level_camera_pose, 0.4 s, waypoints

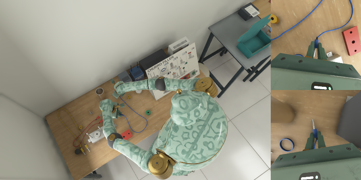R -218 1596 628, -22 96 17, 61 0 79, 12. L -197 1576 455, 32 95 -3, -6 -1 -100, 13. Base. Camera 1624, -5 92 38, 100 5 0
R446899407478596517561500579012 L451894364532595497494499400013 B500500500

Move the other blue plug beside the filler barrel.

R443901411477596518561500579000 L450900365531595498494499400000
